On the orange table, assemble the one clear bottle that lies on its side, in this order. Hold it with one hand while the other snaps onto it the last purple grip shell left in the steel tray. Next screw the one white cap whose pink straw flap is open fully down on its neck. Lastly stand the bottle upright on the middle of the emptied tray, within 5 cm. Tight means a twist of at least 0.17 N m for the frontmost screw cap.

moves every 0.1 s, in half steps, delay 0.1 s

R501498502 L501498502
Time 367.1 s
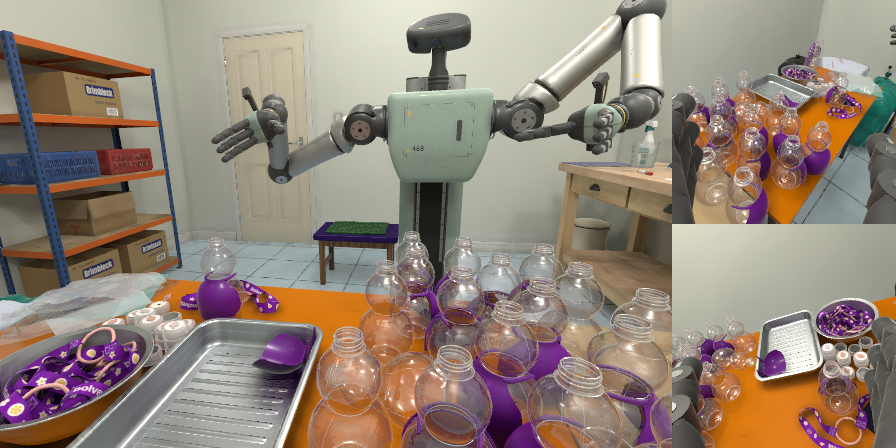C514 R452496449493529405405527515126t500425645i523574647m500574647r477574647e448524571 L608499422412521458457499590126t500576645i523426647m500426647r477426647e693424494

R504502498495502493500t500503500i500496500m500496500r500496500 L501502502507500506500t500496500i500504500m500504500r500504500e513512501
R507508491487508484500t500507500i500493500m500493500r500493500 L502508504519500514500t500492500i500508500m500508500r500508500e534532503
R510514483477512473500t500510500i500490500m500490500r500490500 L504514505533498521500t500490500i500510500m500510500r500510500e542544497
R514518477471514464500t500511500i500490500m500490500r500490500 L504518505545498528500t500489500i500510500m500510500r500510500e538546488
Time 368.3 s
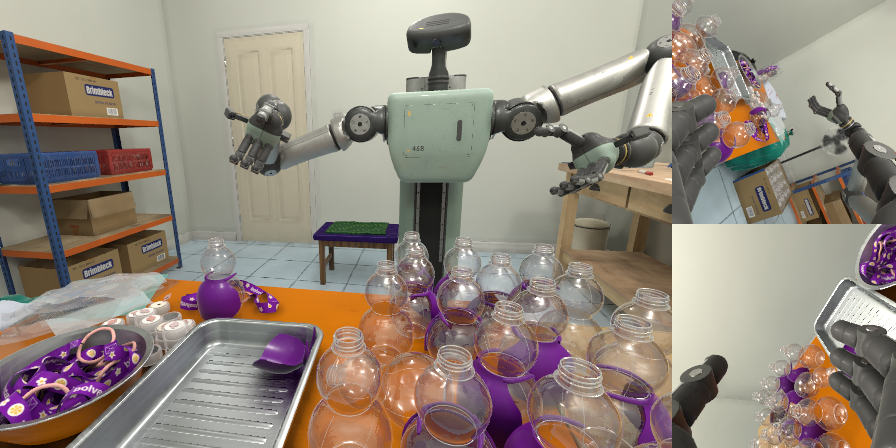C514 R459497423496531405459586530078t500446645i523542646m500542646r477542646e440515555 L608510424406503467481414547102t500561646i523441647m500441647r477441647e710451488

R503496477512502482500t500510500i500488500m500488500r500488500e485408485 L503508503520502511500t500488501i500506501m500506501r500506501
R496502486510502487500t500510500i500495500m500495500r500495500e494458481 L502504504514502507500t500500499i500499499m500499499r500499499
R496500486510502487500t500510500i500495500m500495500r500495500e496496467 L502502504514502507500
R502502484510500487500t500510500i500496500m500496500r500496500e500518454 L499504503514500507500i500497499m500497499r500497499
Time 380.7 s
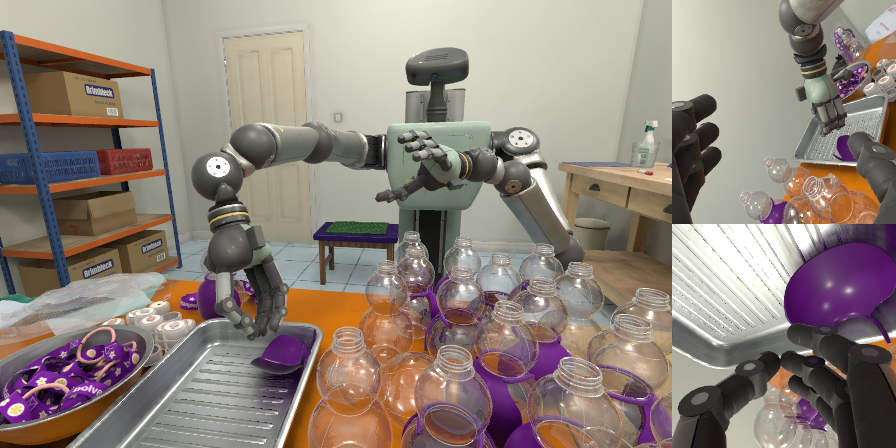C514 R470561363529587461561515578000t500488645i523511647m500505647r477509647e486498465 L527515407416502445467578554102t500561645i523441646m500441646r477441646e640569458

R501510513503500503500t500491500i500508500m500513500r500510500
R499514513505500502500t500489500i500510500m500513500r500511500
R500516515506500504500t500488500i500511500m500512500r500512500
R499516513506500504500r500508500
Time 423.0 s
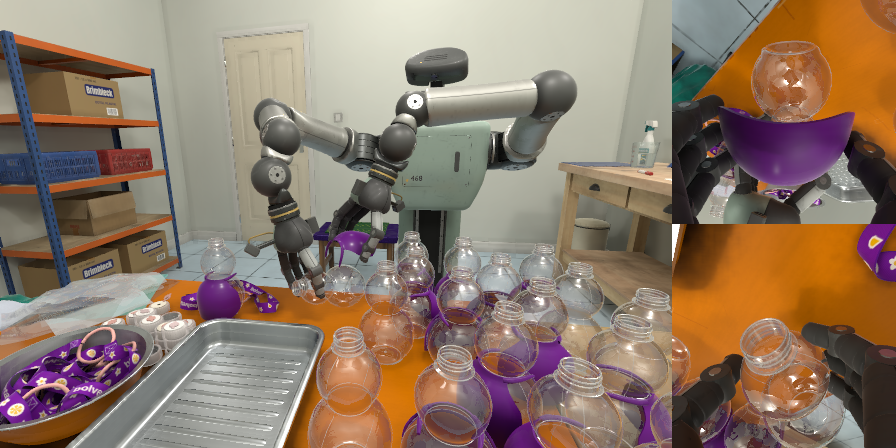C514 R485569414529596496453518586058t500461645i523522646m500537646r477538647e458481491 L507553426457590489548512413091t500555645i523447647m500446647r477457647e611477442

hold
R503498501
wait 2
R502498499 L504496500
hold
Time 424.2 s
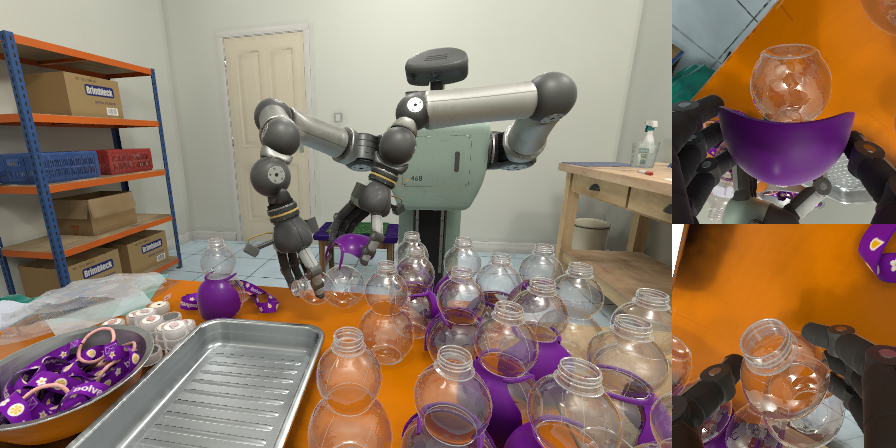C514 R485569413529596496453518587058t500461645i523522646m500537646r477538647e459481490 L507554426457590489548512413091t500555645i523447647m500446647r477457647e611478442

Rt500537488i500482494m500479496r500478496 L489546494502492504500t500459492i500524499m500525499r500522496
L489542496502494504500
Rt500537488 L491540500
L491536500e485520500
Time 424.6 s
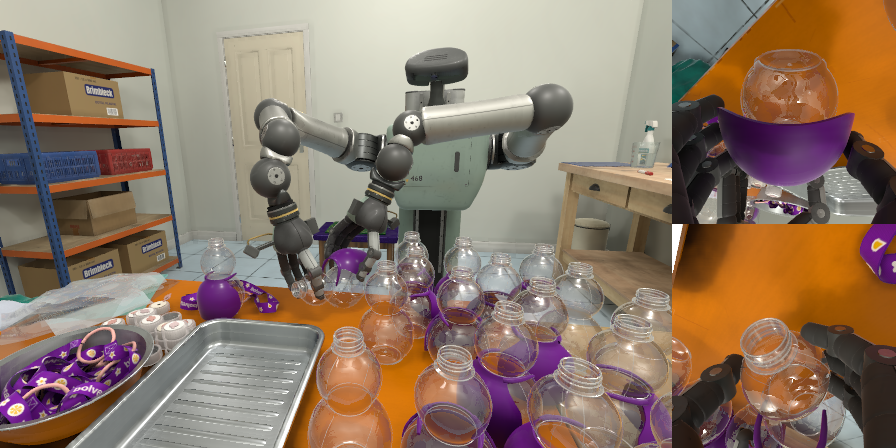C514 R485570413529596496453518587057t500461644i523522646m500536646r477538647e459482490 L504564425456589488553515416090t500554645i523447647m500447647r477458646e609485440

L493534499
L493528499
L496524500
L496522500
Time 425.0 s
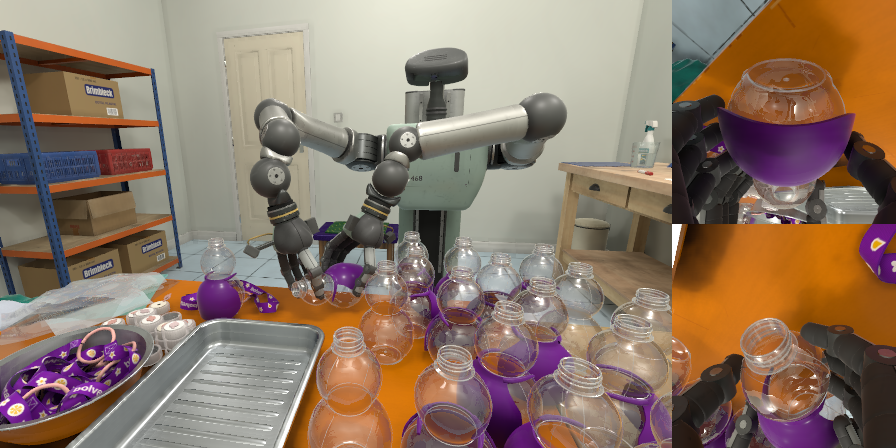C514 R485570413529596496453518587057t500462644i523522646m500536646r477538647e459482490 L502571424456589488553515417090t500554644i523447647m500447647r477458646e606488440

L493530499
L493536499t500459493i500521499m500523499r500521497
L494536501
L496532502
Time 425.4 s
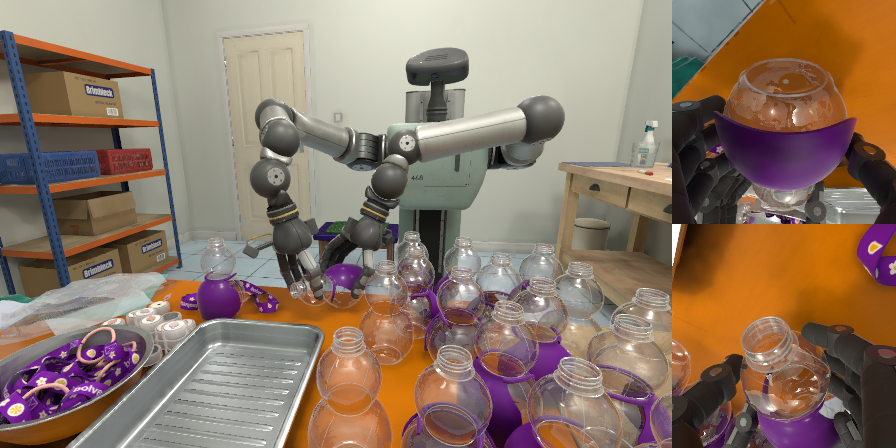C514 R484570413529596496454518587057t500462644i523522647m500537646r477538647e459482490 L502572423455588487553514417089t500553643i523449646m500447647r477457645e606490440

L502514504
L507498506
L509488505
L509478507
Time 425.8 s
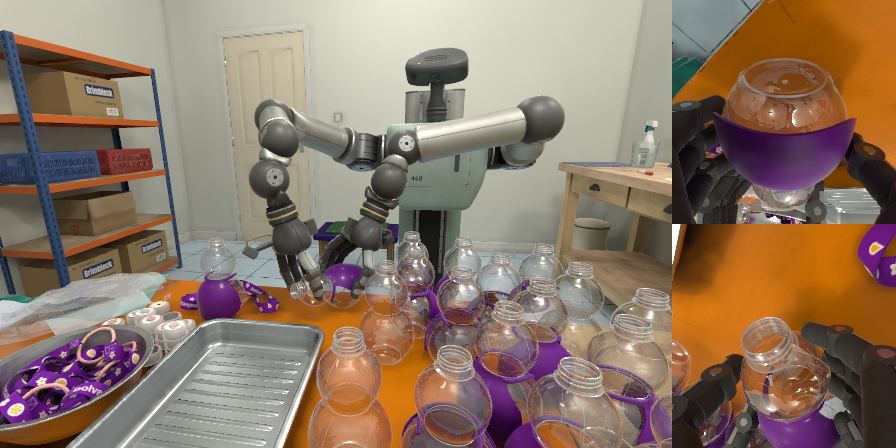C514 R484570413529596496454518587057t500462644i523522647m500537646r477538647e459482490 L502572423455589487553514417088t500553643i523449646m500447646r477457645e606489440

R503494503 L508478508
L505488507
hold
hold
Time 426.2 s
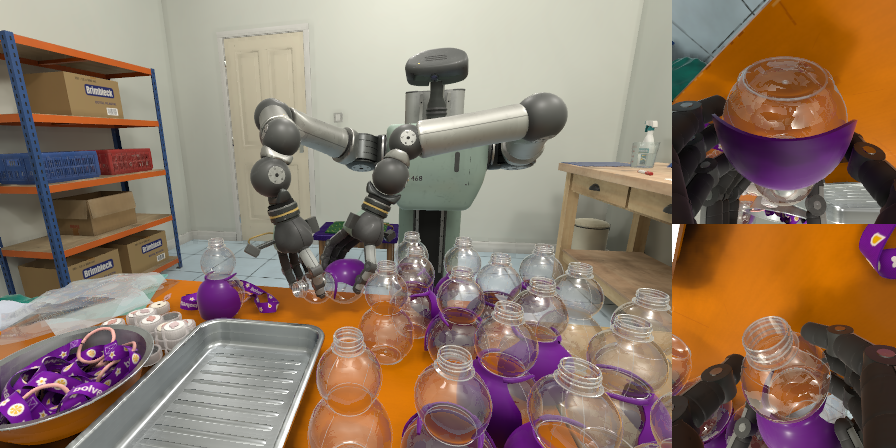C514 R485569413530595496454518587057t500462644i523522647m500537646r477537646e459481490 L503569424456589487554515417089t500553643i523449646m500447646r477457646e607488440

Rt500535489m500480496r500479496 L503496503t500479500i500510501m500512501r500511500
Rt500534490i500483494r500480496 L502498504t500501500i500500501m500500501r500501500
Li500499500m500499500r500499500
Rt500532490i500484494m500481496 L501498502
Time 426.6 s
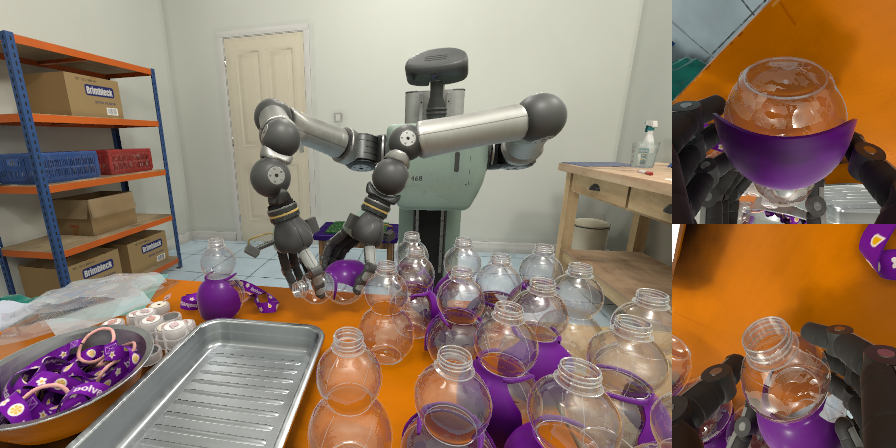C514 R485569413530595496454518587057t500462644i523522647m500537646r477537646e459481490 L503570424456589488554515417091t500554644i523448647m500446647r477457646e607488440

Rt500532491r500481497 L501500502t500499500i500500499m500499500r500499500
Rm500482497 L501502502500500500500t500499500i500499500m500499500r500498500
Ri500485495 L501510502498496494500t500503500i500496500m500495500r500494500
L502518504495492489500t500506501i500491500m500492500r500486500
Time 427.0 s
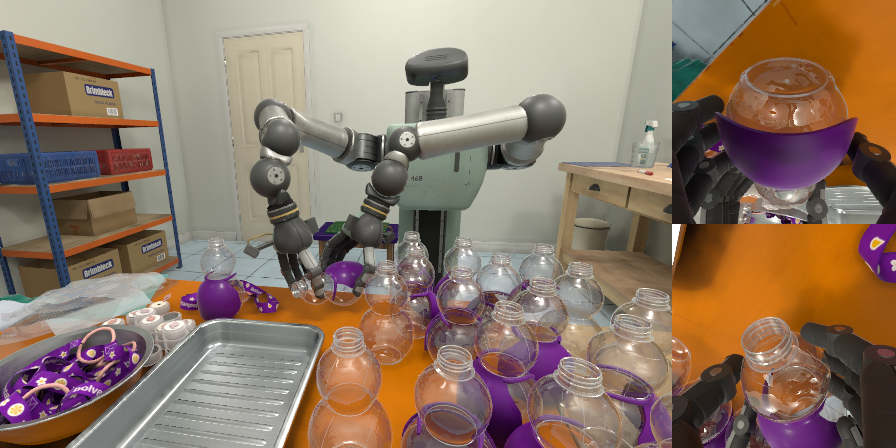C514 R485570413529595496453518587057t500462644i523521647m500536646r477537646e459482490 L502570424456589488553515417094t500556643i523447646m500445647r477456646e606489440

L501520506494490487500t500509501i500489500m500490500r500481500
L500516504495492489500t500496502i500503500m500502500r500504501
L503508501t500489501i500505500m500504500r500506500
L503502501499498498500t500489501i500505500m500504500r500505500
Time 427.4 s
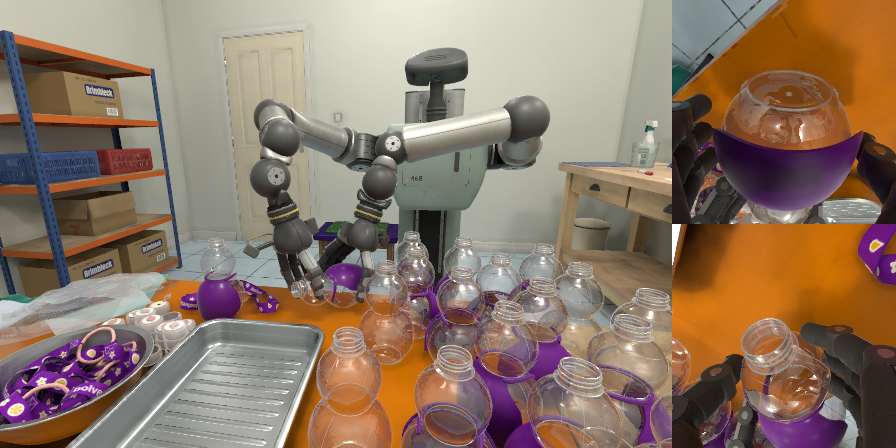C514 R485570413529596496453518587057t500462644i523521647m500537646r477538647e458482490 L502574425464592483559509419109t500563644i523438647m500436647r477441646e599489443

Lt500499500i500504500m500504500r500502500
L502498504t500505500i500505500m500504500r500505500
Lm500504500r500505500
R503498501 Li500505500m500504500r500505500
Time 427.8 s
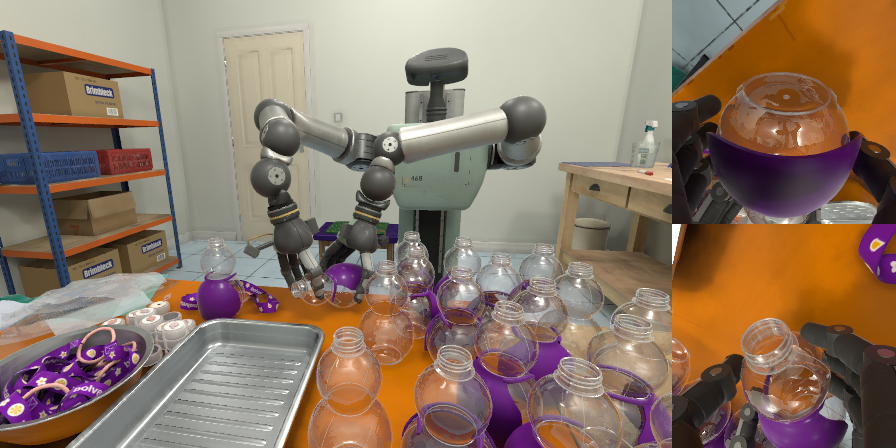C514 R485570413529596496453518586057t500462644i523521647m500537646r477538647e459482490 L502575424466592482560507420096t500556645i523446647m500443647r477450647e598489444

L503498501i500505500m500504500r500505500
Li500505500m500504500r500505500
Li500505500m500504500r500501500
Li500505500m500504500r500499500
Li500505500m500505500
Lt500492500i500501500m500501500r500502500
Lt500482501i500506500m500505500r500507500
Lt500470499i500512499m500511500r500513499
Lt500464497i500518499m500518500r500518499
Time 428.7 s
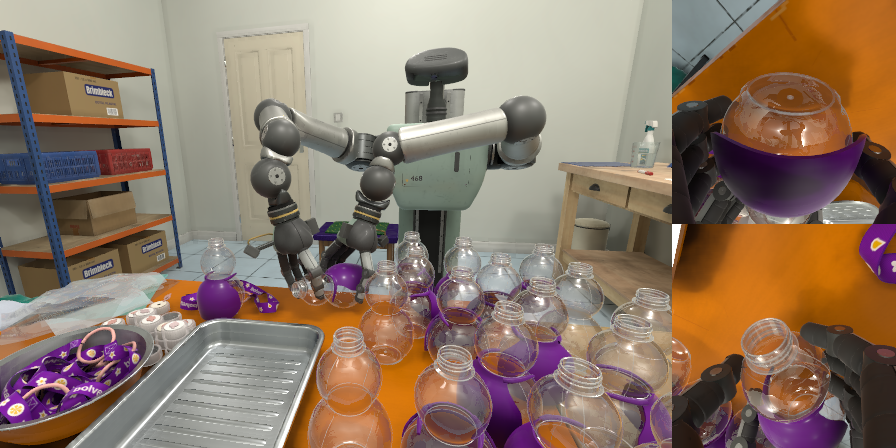C514 R485570413529596496453518587057t500462644i523521647m500537646r477538647e459482490 L502575425466592482560507420092t500559645i523453647m500449647r477454647e598489444

Rt500524495i500489497m500486498r500486498 Li500519499m500519500r500519499
R503496501t500508499i500496499m500495500r500495500 Lt500467497i500522498m500521499r500521498
R503494501t500499500i500500499m500501500r500501500 Lm500522499
R501494502i500501500
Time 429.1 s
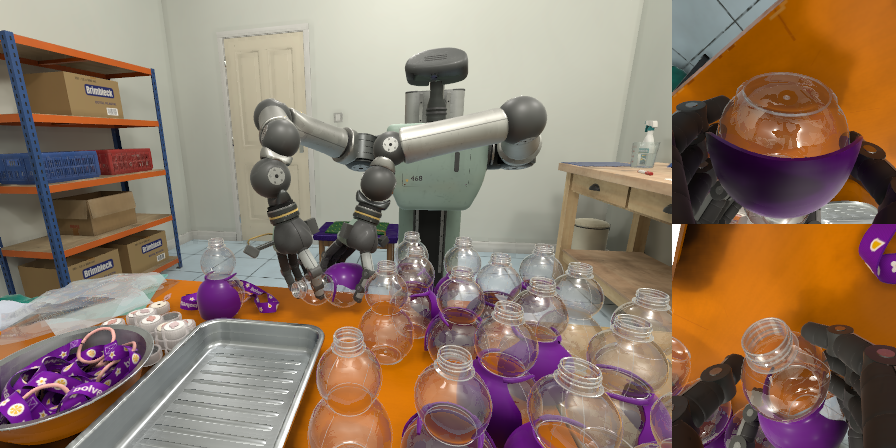C514 R485570413529596496453518586058t500461644i523522647m500537647r477539647e458482491 L502575424465592482560507420087t500553644i523453647m500448647r477454647e599489444

R501494502t500499500
R501494502t500499500i500501500m500501500r500500499
R500490500t500497500i500502500m500502500r500502500
R494468502t500493500i500509499m500506500r500506500
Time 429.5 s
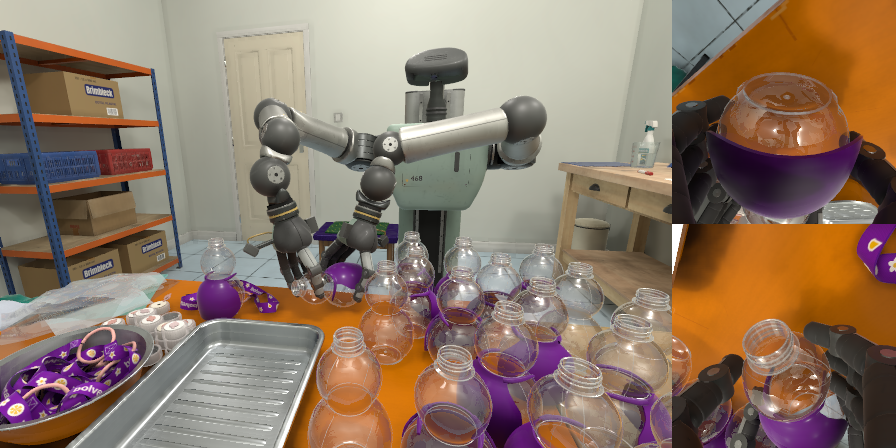C514 R485569413529596496453518586062t500459644i523524647m500539647r477541647e458481491 L502575424465592482560507420087t500553644i523453647m500448647r477454647e599489444

R488442503t500491500i500517499m500509500r500510500
R479422507499500503500t500493500i500518499m500508500r500508500
R467412510498498505500t500497501i500515500m500504500r500503500 L503494501
R449408513497494508500m500500499r500498500 L503478501
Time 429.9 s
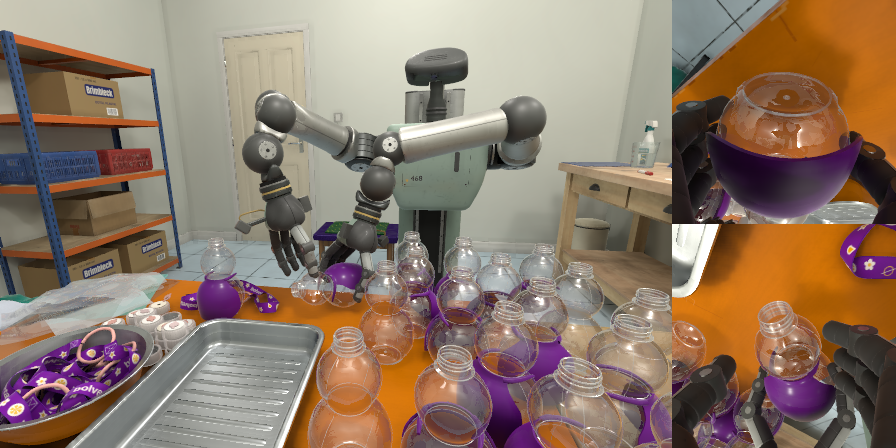C514 R480556414528596495453518586078t500452645i523540646m500548647r477549647e459476493 L502575425466592482560507420087t500553644i523453647m500448647r477454647e599489444

R433408516495490513500t500503500i500497500m500498500r500499500 L503458501e499474507
R418412518492488517500t500506500i500495500m500495500r500496500 L503440501e502462510
R413422520493486518500t500509500m500492500r500493500 L503426501500504500500
R403436523492484521500t500510500i500495500m500490500r500490500 L506420493501518502500
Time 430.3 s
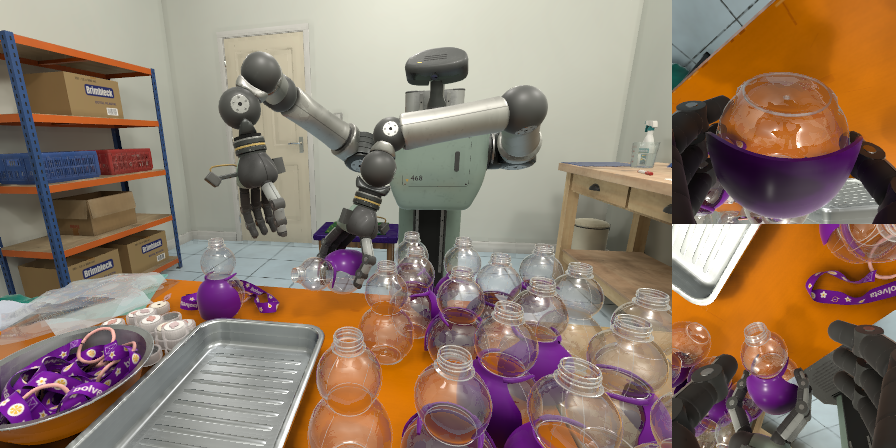C514 R467539416521598492446518582075t500454645i523542646m500546646r477548647e462465498 L502567424466592482560507420087t500553644i523453647m500448647r477454647e599484445

R393452525491482524500t500504500i500495500m500495500r500489500 L511424484502532504500
R389478526493482525500t500504500i500495500m500495500r500495500 L511434480501540508500
R389502524493484525500t500503500m500496500r500495500 L511444476501548508500
R392530523493484525500t500507499i500497500r500498499 L512448473500550511500
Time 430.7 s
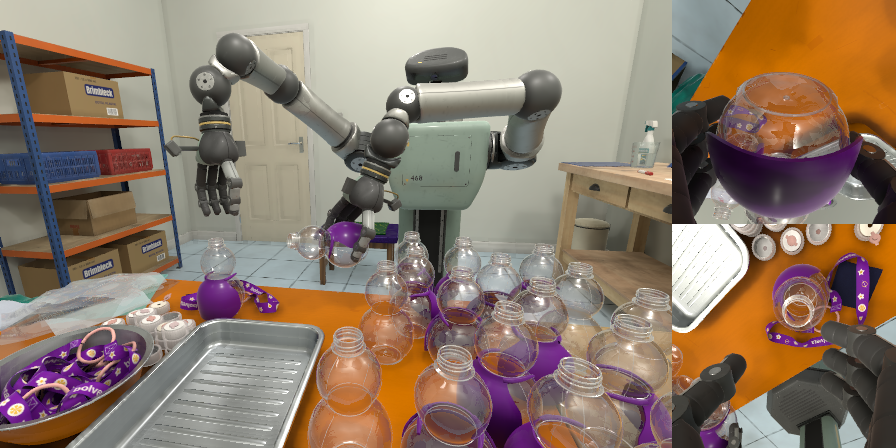C514 R440529422504599487432512572059t500461645i523536647m500537646r477537647e463459502 L504550421458591493537510408087t500553644i523453647m500448647r477454647e605476445

R395550524495484524500t500501500i500499500m500499500r500499500 L510446474499550513500
R407568521496486521500t500504500i500498500m500498500r500498500 L512448477497550514500
R412580519495486519500t500499500i500500501m500499500r500499500e451566517 L513448475498550516500
R428584510497490514500i500501500e460574502 L512450477496546517500
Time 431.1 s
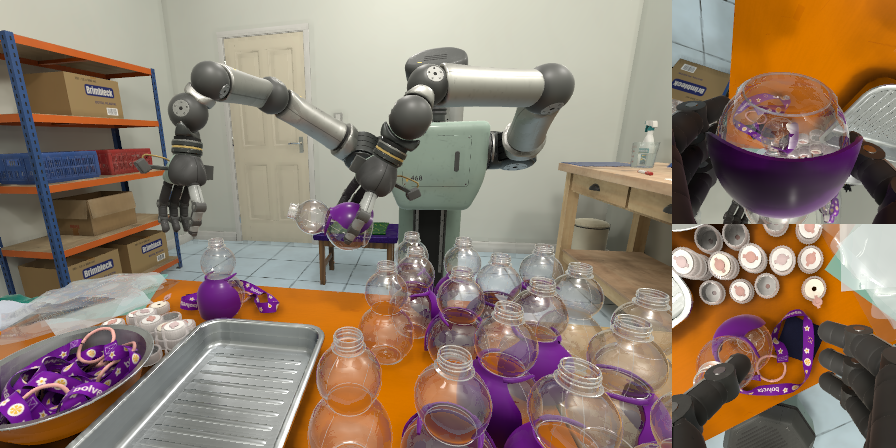C514 R417541426490598483422503563052t500465645i523534647m500535646r477535647e455466507 L506539415450586509499510401087t500553644i523453647m500448647r477454647e611474444

R438588503501494508500i500501500e478572479 L510450478495542519500
R458578490505496502500e502562449 L509462481496534517500
R473570483507498497500 L511470484497528514500
R486552482505498496500 L507478491498520510500
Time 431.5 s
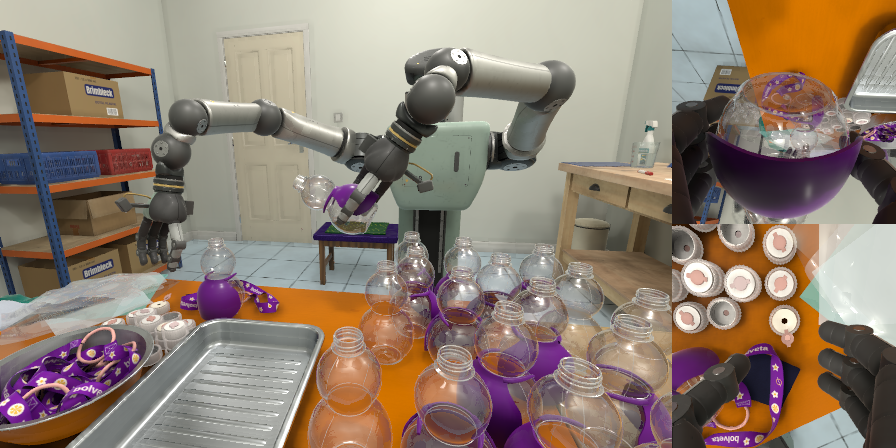C514 R404560425487598485419498559053t500464645i523535647m500535647r477534647e450480504 L507529410444580523469505405087t500553644i523453647m500448647r477454647e612472444

R493532488503500497500 L505484496498512505500
R497512497
L503496503501502502500
L503498503
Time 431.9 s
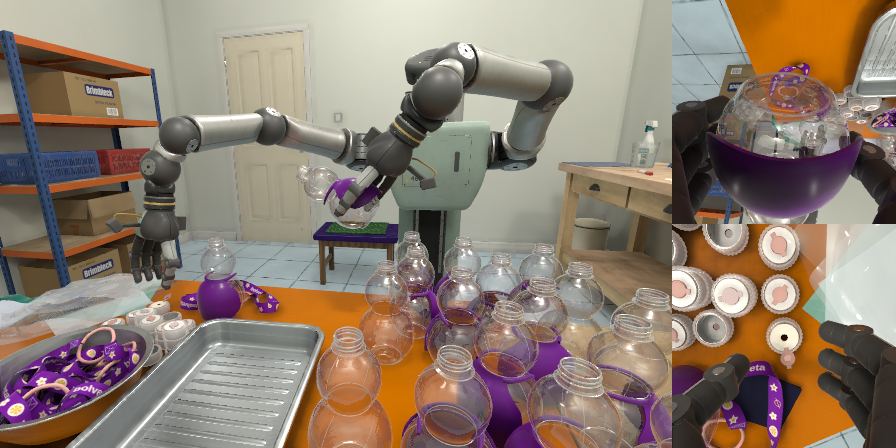C514 R402567423489599487419499559053t500464645i523535647m500535647r477534646e454487494 L508527409443578527461503408087t500553644i523453647m500448647r477454647e611472445

hold
hold
hold
R504498505
L503500503
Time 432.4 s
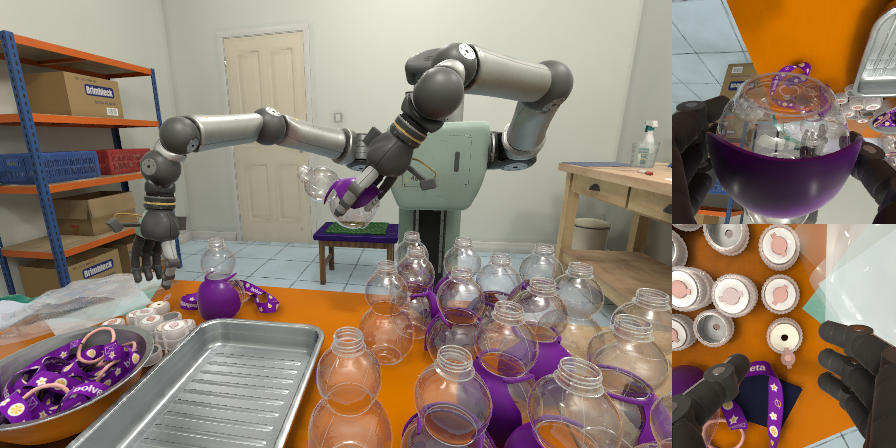C514 R402566423489599487419499559053t500464645i523535647m500535647r477534646e454487494 L508527409443577527460503408087t500553644i523453647m500448647r477454647e611472445

hold
R503496503
hold
hold
R501522502503506497500
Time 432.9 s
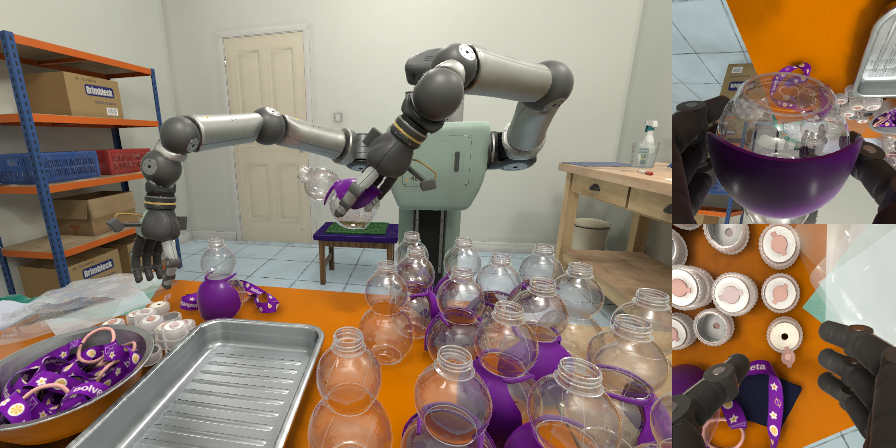C514 R402566423489599487419499559053t500464645i523535647m500535647r477534646e453487495 L508527409443578527461503408087t500553644i523453647m500448647r477454647e611472445

R500548500505512491500
R501556497506510493500
R499550498503506497500t500502500i500498500m500498500r500498500
R502536499t500505500i500495500m500495500r500495500
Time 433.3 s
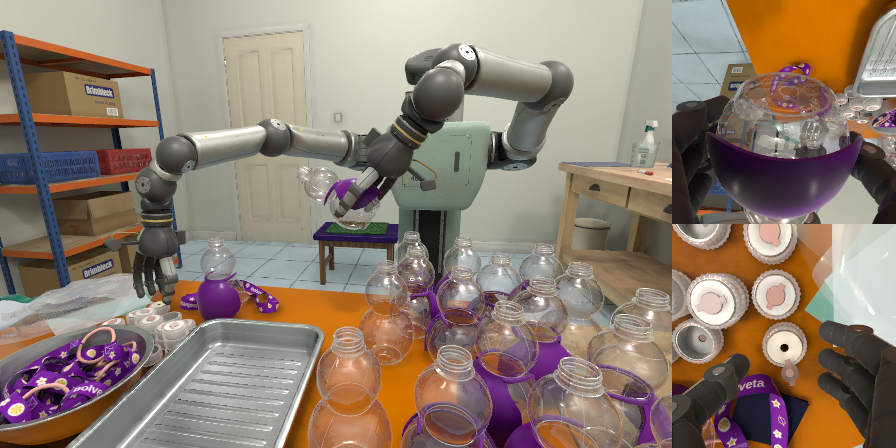C514 R402576422493599491423500564053t500464645i523535647m500534647r477534646e457494487 L508527409443578527461503408087t500553644i523453647m500448647r477454647e611472445

R501526502
R503512501t500505500i500495500m500495500r500495500
R503504503t500505500i500495500m500495500r500495500
Rt500505500i500495500m500495500
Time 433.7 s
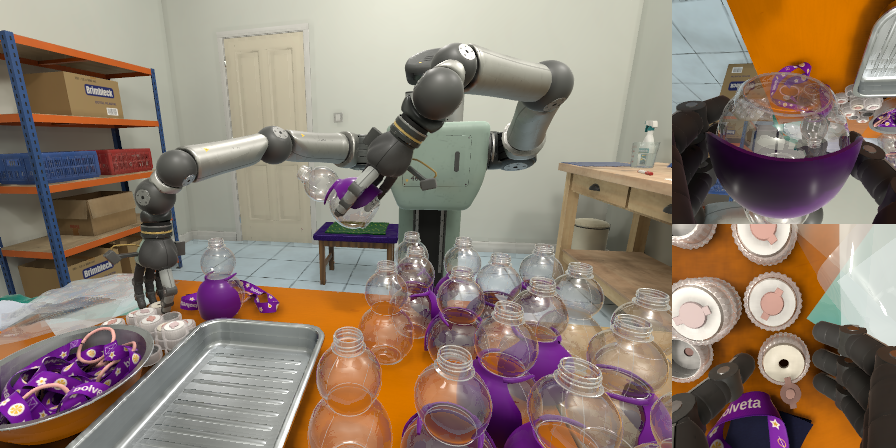C514 R401581422493599491424500565043t500468645i523530647m500529647r477530646e458499485 L508527409443578527461503408087t500553644i523453647m500448647r477454647e611472445

Rt500505500i500495500m500495500 L501500502
Rt500505500i500495500m500495500r500495500
Rt500499500i500495500m500500499
Rt500499500i500495500
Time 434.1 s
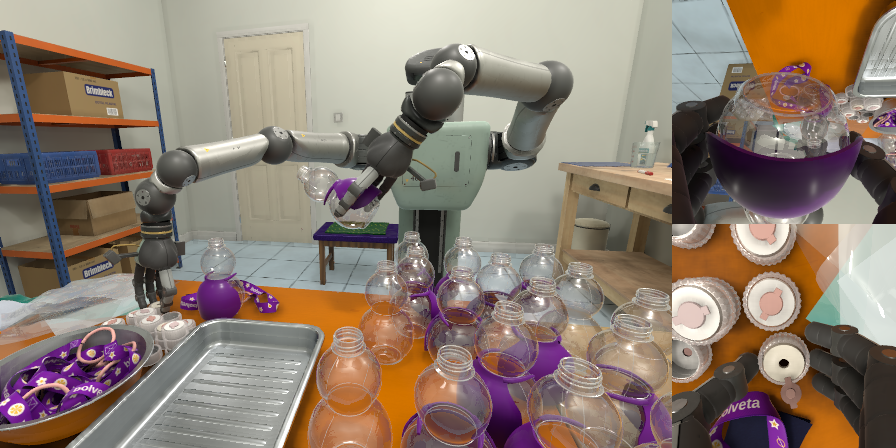C514 R401581422493599491424500565037t500472645i523524647m500526647r477529646e459499485 L508527409443578527461503408087t500553644i523453647m500448647r477454647e611472445

Ri500495500r500495500
Ri500495500
Ri500495500m500501501
Ri500494500r500495500
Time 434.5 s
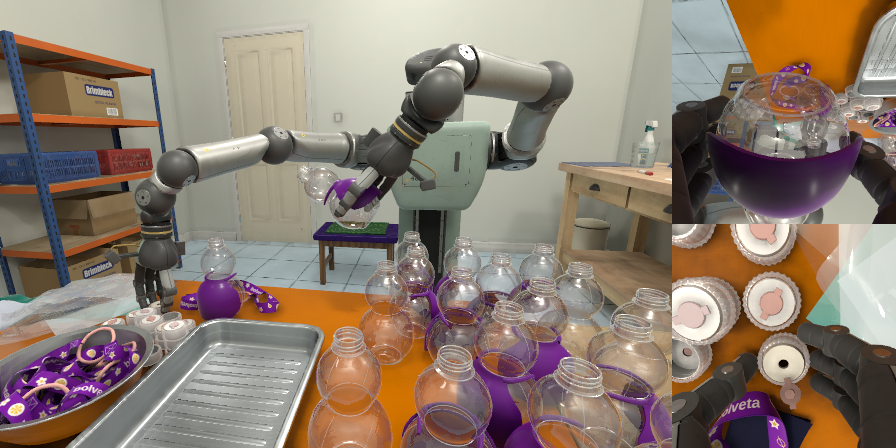C514 R401581422493599492424500565039t500471645i523518647m500527646r477528646e459499485 L508527409443577527461503408087t500553644i523453647m500448647r477454647e611472445

Ri500494500
Ri500494500
Ri500494500
Ri500493499r500495500
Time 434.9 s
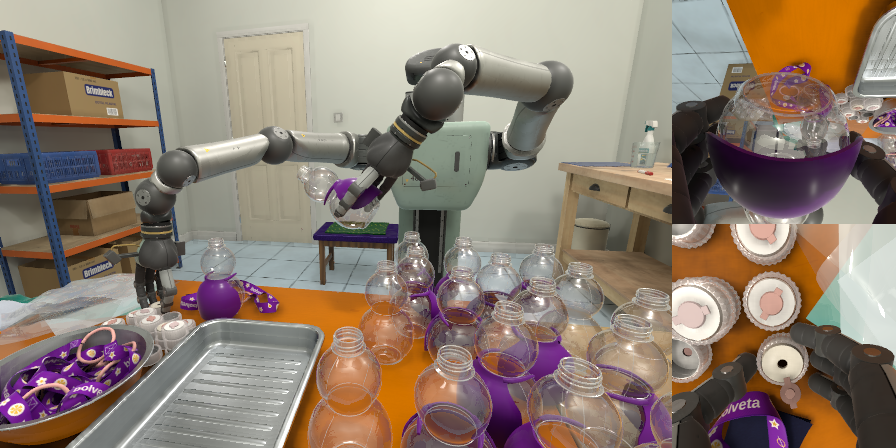C514 R401581422493599492424500565040t500470645i523514647m500528647r477526646e459499485 L508527409443578527461503408087t500553644i523453647m500448647r477454647e611472445

Ri500493499
Ri500492499
Rr500495500
hold
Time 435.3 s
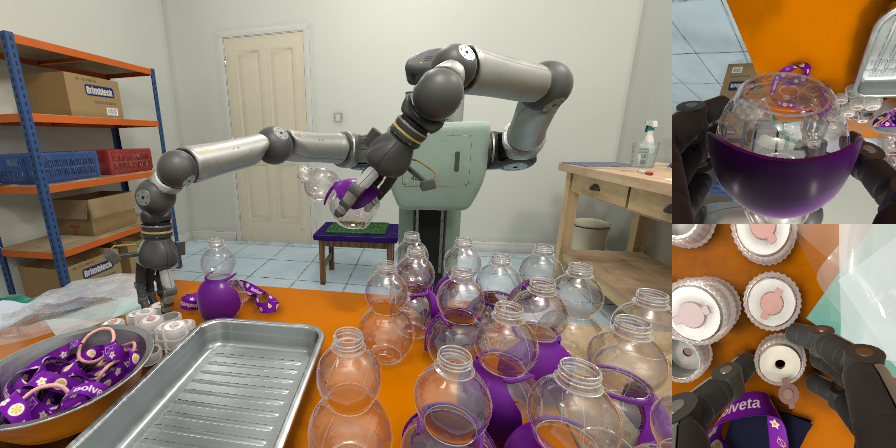C514 R401581422493599492424500565041t500469645i523510648m500528647r477524646e459499485 L508527409443578527461503408087t500553644i523453647m500448647r477454647e611472445

hold
Rr500496500
Rt500501499r500496500
Rr500496500
Rr500496500
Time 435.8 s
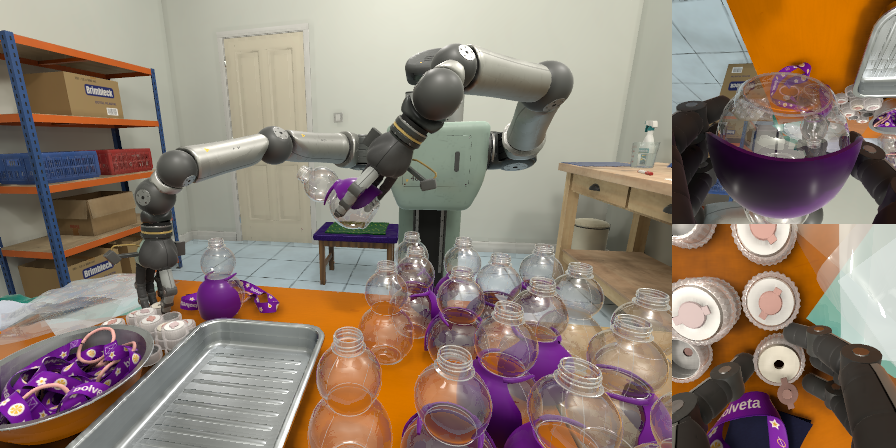C514 R401581422493599491424500565042t500468645i523509648m500528647r477521646e459499485 L508527409443578527461503408087t500553644i523453647m500448647r477454647e611472445

Rt500501500
Rt500501500r500496501
hold
Rt500501500r500496501
Rr500494500
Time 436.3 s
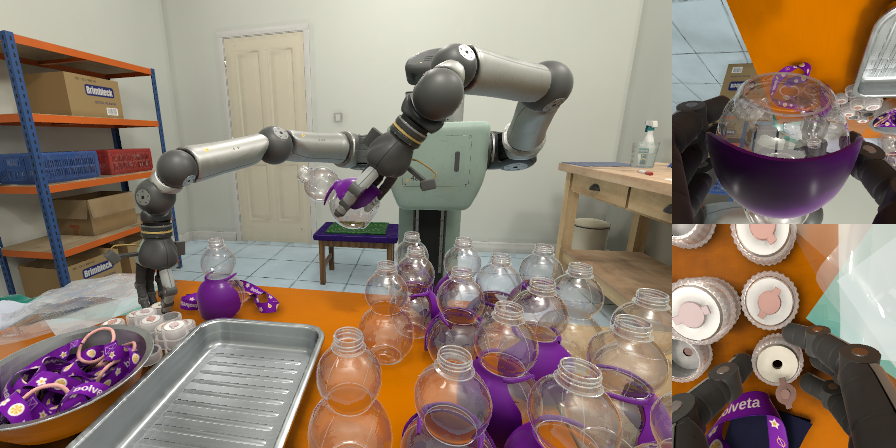C514 R401581422493599491424500565043t500467645i523508648m500528647r477519647e459499485 L508527409443578527461503408087t500553644i523453647m500448647r477454647e611472445

hold
Rr500494500
Rr500494500
hold
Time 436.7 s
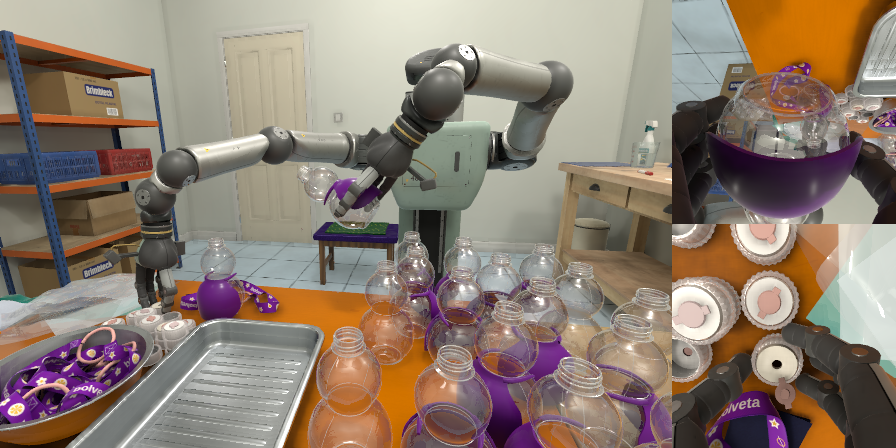C514 R401581422493599492424500565044t500467645i523508648m500528647r477515647e459499485 L508527409443577527461503408087t500553644i523453647m500448647r477454647e611472445

Rr500494500
Rr500494500
hold
Rr500494500
